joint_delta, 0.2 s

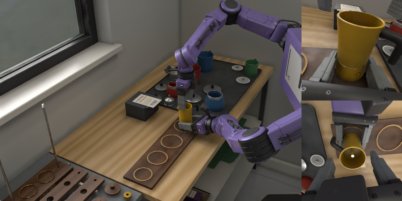R joints 112 28 62 93 -46 -87 -73, 522 -105 136, 0 0 -100, 41 91 0, 75. L joints 71 21 68 101 -36 53 92, 518 -103 36, 73 -61 -31, -64 -77 0, 59. Torso joints 695. Camera 592 1180 940, 5 -85 -52, -100 -3 -5

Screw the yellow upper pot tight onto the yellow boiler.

R482496493495479521494500 L500500500500499500501490
